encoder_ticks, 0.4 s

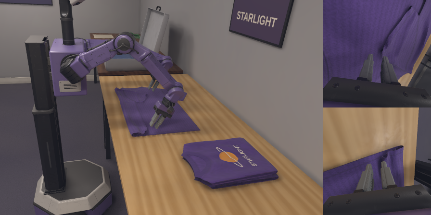R joints 128 13 -11 83 17 -85 -78, 449 -395 850, -49 0 -87, -87 0 49, 22. L joints 97 3 49 38 98 120 -106, 566 118 849, -46 0 -89, -89 0 46, 22. Torso joints 688. Base. Camera 117 -1516 1494, 28 86 -42, 96 -28 6
3504,2194,1918,2993,2247,1078,1155,22,3148,2082,2606,2477,3166,3419,840,22,688,0,0,2048

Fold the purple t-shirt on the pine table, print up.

3587,2190,1906,3036,2219,1236,1083,22,3236,2178,2666,2683,3156,3210,1043,22,688,0,0,2048
